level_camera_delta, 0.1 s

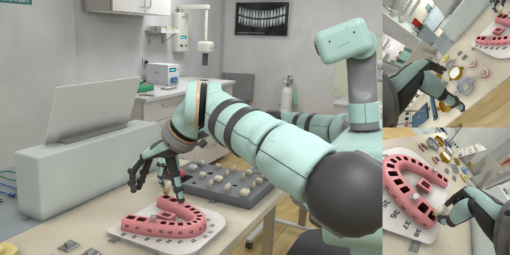R -67 462 1203, 0 100 0, -69 0 -73, 12, tips 12 22 104, 13 56 105, 5 38 53. L -55 289 705, 0 100 0, 86 0 -52, 81, tips 13 10 103, 18 -89 104, 3 -90 105. Base. Camera 556, 1 23 97, 100 -2 0

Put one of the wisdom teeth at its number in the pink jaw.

R500516500500499500488t501517495i502484494m500500500 L500500500 B500500500
